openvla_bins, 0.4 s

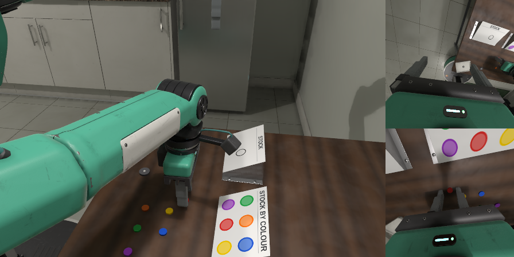R -16 132 602, 2 84 54, -17 54 -82, 32. L 60 -281 750, 1 84 55, -9 55 -83, 110. Camera 462, -1 -84 -55

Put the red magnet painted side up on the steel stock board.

128 134 132 128 128 128 75 128 128 128 128 128 128 255
